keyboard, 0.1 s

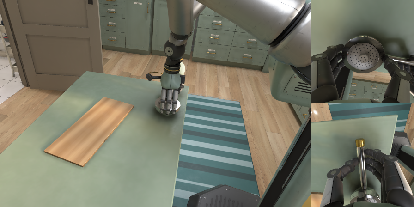R 116 544 924, 1 100 0, 98 -1 -19, 15, tips 0 -18 144, 23 15 146, 0 15 146, -23 15 146. L 84 520 769, -1 100 0, 5 0 100, 99, tips 0 61 145, 23 -51 146, 0 -56 147, -23 -51 146. Base. Camera 1364, 3 56 83, 100 -6 0

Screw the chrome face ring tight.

R> x15 L> e12 x15
